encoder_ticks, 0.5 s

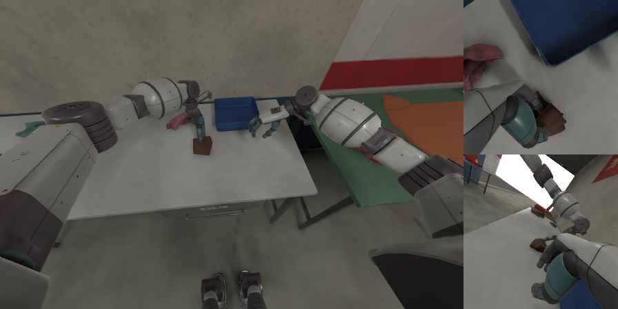R joints 60 51 -50 92 108 -63 -64, 667 -198 921, 2 25 -97, 10 96 25, 37, tips 22 29 153, 30 86 155, 6 87 154. L joints 90 20 -94 53 96 -90 37, 724 100 853, -85 -6 -53, -53 -4 85, 29, tips 21 -33 153, 30 -82 154, 6 -83 154. Torso joints 522. Base. Head -6 54. Camera 156 -7 1486, 58 -6 -81, -10 -100 0
2729,2629,1478,3098,3275,1332,1320,37,22,29,153,30,86,155,6,87,154,3076,2277,982,2655,3139,1023,2471,29,21,-33,153,30,-82,154,6,-83,154,522,0,0,2048,1983,2668

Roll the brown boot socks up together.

2729,2629,1478,3098,3275,1332,1321,37,22,29,153,30,87,155,6,87,154,3091,2265,990,2625,3123,1030,2454,29,21,-33,153,30,-82,154,6,-83,154,522,0,0,2048,1985,2667
